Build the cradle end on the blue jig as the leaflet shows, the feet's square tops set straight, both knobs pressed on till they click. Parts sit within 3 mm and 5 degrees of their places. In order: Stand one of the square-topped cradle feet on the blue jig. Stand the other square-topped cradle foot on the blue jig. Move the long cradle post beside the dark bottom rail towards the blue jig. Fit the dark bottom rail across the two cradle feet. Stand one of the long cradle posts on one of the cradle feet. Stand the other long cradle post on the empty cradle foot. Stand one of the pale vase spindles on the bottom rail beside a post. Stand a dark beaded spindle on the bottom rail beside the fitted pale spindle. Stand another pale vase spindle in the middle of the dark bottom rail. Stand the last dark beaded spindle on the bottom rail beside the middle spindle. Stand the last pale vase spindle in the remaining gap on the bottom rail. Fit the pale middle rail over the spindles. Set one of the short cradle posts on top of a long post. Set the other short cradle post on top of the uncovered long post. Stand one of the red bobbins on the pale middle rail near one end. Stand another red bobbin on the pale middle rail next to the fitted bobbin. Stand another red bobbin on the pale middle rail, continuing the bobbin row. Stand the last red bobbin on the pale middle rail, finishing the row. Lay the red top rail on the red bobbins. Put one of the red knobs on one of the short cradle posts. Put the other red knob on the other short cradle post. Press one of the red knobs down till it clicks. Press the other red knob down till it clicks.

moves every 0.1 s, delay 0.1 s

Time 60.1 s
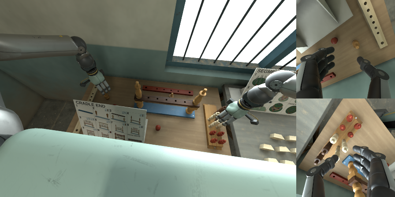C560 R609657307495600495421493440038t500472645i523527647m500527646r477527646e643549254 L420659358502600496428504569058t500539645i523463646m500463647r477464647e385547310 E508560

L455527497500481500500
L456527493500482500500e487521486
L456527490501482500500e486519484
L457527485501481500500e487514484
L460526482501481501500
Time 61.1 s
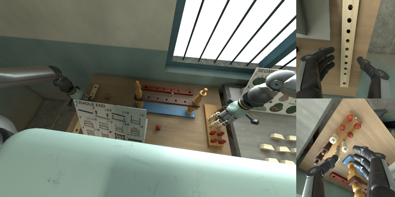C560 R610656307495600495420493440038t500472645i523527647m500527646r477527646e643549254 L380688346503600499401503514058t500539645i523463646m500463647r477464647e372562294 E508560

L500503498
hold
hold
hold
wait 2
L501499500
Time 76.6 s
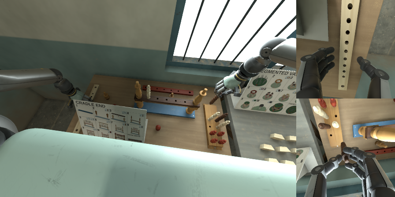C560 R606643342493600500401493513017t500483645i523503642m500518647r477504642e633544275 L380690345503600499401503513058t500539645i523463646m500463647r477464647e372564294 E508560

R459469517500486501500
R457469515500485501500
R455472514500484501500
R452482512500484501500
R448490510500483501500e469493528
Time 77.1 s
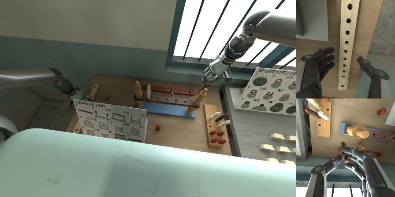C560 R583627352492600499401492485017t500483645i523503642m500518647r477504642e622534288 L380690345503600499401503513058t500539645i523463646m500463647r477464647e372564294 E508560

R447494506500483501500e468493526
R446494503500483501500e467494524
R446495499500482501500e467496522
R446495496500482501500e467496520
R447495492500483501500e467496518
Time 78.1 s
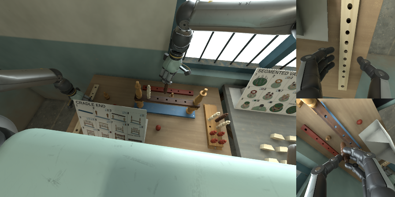C560 R525622348493599492431490428017t500483645i523503642m500518647r477504642e588528309 L380690345503600499401503513058t500539645i523463646m500463647r477464647e373564294 E508560

R477509489500492501500
R490514493500496501500
R498510497
R501503499
hold
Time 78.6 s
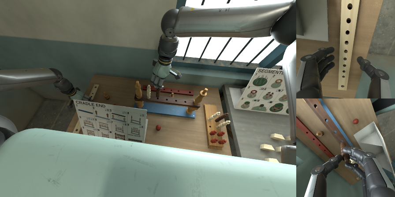C560 R516627344493599491439488422017t500483645i523503642m500518647r477504642e580530311 L380690345503600499401503513058t500539645i523463646m500463647r477464647e373564294 E508560

hold
hold
hold
hold
R502499498
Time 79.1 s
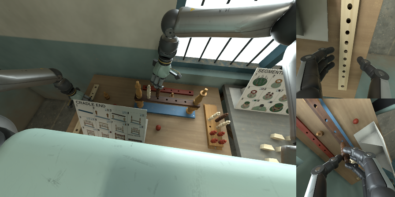C560 R516627344493599491439488422017t500483645i523503642m500518647r477504642e580531312 L380690345503600499401503513058t500539645i523463646m500463647r477464647e373564294 E508560

R502499498
hold
hold
R503503498
R504507497500500499500
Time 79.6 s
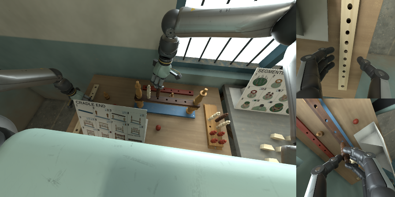C560 R516627344493599491439489422017t500483645i523503642m500518647r477504642e580531311 L380690345503600499401503513058t500539645i523463646m500463647r477464647e373564294 E508560

R503509497
R501509498
R501510499
R501511499
R501507499
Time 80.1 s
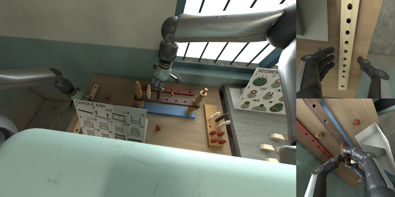C560 R517632344494599491439489422014t500485644i523503642m500517646r477504642e580533312 L380690345503600499401503513058t500539645i523463646m500463647r477464647e373564294 E508560

R501504498t500495502i500498499r500497499
Rt500492503
Rt500490504
Rt500492503
R501498498t500498501i500499500r500499500
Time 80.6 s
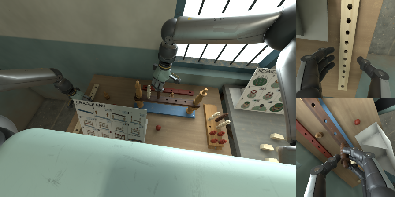C560 R517633344494599491439489422020t500477647i523502641m500515645r477501642e580535312 L380690345503600499401503513058t500539645i523463646m500463647r477464647e373564294 E508560

R501494498500500501500t500505499
R501491498
R501491499500500500500t500510496
R501494499t500511496
Rt500513495
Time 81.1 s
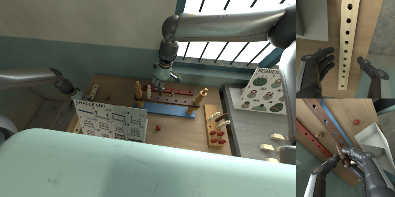C560 R517631344493599491439489422018t500478646i523501641m500514646r477501642e580533312 L380690345503600499401503513058t500539645i523463646m500463647r477464647e373564294 E508560

Rt500514494
R501499499t500515494
hold
R501499499499500501500
R500500499497500502500
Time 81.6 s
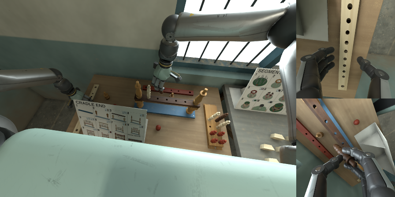C560 R517630344493599490439488422017t500486643i523501641m500521647r477501642e580533312 L380690345503600499401503513058t500539645i523463646m500463647r477464647e373564294 E508560

R501500499497500503500
R501500499497500503500
R501500499497500503500
R501500499497500503500
R501500499497500503500
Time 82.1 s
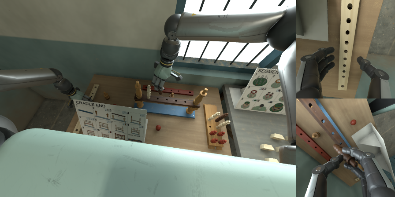C560 R517631344488598484440481423017t500487643i523501641m500521647r477501642e581535312 L380690345503600499401503513058t500539645i523463646m500463647r477464647e373564294 E508560

R501500499497500503500
R501500499497500503500
R501499499497500503500
R501500498497500503500
R500500498497500503500
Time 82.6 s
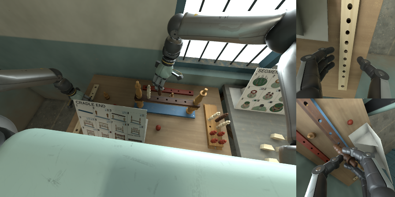C560 R517631344483596479441473424017t500487643i523501641m500521647r477501642e582536312 L380690345503600499401503513058t500539645i523463646m500463647r477464647e373564294 E508560

R500500499497500502500
R501499499497500502500
R501500499497500503500
R501500499497500503500
hold
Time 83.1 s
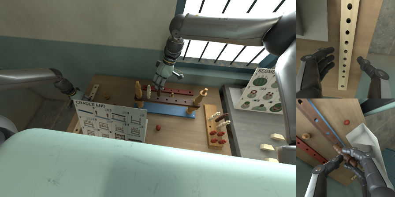C560 R516631344478594473443465426017t500487643i523501641m500521647r477501642e583538312 L380690345503600499401503513058t500539645i523463646m500463647r477464647e373564294 E508560

hold
hold
hold
R500501496
R499503494
R498503494
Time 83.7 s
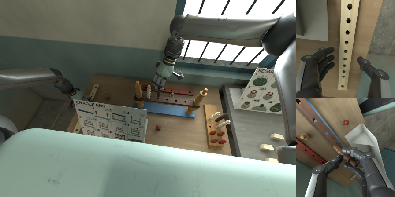C560 R516632343478593472443464426017t500487643i523501641m500521647r477501642e582539312 L380690345503600499401503513058t500539645i523463646m500463647r477464647e373564294 E508560

R498502494
R499501496
hold
hold
hold
R502502499
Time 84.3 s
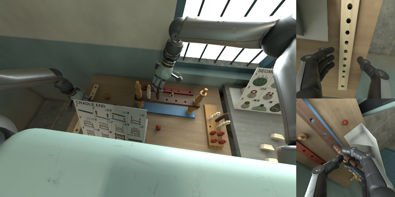C560 R515633342478593472443464426017t500487643i523501641m500521647r477501642e583540312 L380690345503600499401503513058t500539645i523463646m500463647r477464647e373564294 E508560

R503504500499500501500
R503505500498500502500
R503505501
R502503500499500501500
hold
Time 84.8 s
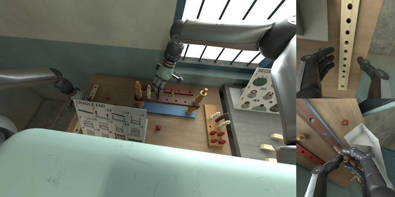C560 R516636342476592470443462427017t500487643i523501641m500521647r477501642e583542313 L380690345503600499401503513058t500539645i523463646m500463647r477464647e373564294 E508560

hold
hold
R502500500499500501500
R503500502498500502500
R504501502497500502500
R504501502497500502500
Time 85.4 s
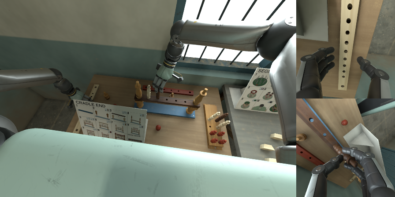C560 R516636343475591468444459428017t500487643i523501641m500521647r477501642e582543313 L380690345503600499401503513058t500539645i523463646m500463647r477464647e373564294 E508560

R504501502497500503500
R504501502498500503500
R503504501498500502500
R502506500
R501505498
